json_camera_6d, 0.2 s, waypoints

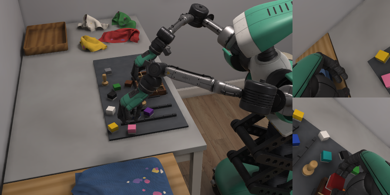R -12 -83 1571, 2 83 56, -98 13 -15, 27, tips 15 25 124, 23 67 125, 6 67 125, -10 42 57, -22 42 51. L -54 77 1271, 5 83 56, 97 -17 17, 15, tips 15 -32 125, 24 -62 126, 6 -62 125, -10 -40 66, -21 -39 59. Base. Camera 1721, -4 -82 -56
{"right": {"position": [-0.012, -0.083, 1.571], "rotation": [0.195, 0.549, -0.813, -0.981, 0.126, -0.150], "gripper": 0.027, "thumb": [0.015, 0.025, 0.124], "index": [0.023, 0.067, 0.125], "middle": [0.006, 0.067, 0.125], "ring": [-0.010, 0.042, 0.057], "little": [-0.022, 0.042, 0.051]}, "left": {"position": [-0.054, 0.077, 1.271], "rotation": [-0.230, -0.536, 0.812, 0.972, -0.166, 0.166], "gripper": 0.015, "thumb": [0.015, -0.032, 0.125], "index": [0.024, -0.062, 0.126], "middle": [0.006, -0.062, 0.125], "ring": [-0.010, -0.040, 0.066], "little": [-0.021, -0.039, 0.059]}, "base": [0.000, 0.000, 0.000]}

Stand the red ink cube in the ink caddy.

{"right": {"position": [-0.012, -0.072, 1.593], "rotation": [0.214, 0.552, -0.806, -0.977, 0.141, -0.162], "gripper": 0.013, "thumb": [0.016, 0.038, 0.121], "index": [0.023, 0.059, 0.124], "middle": [0.006, 0.062, 0.123], "ring": [-0.010, 0.044, 0.056], "little": [-0.021, 0.041, 0.052]}, "left": {"position": [-0.054, 0.078, 1.271], "rotation": [-0.230, -0.536, 0.813, 0.972, -0.166, 0.166], "gripper": 0.016, "thumb": [0.015, -0.032, 0.124], "index": [0.024, -0.062, 0.126], "middle": [0.006, -0.062, 0.125], "ring": [-0.010, -0.040, 0.065], "little": [-0.021, -0.039, 0.059]}, "base": [0.000, 0.000, 0.000]}
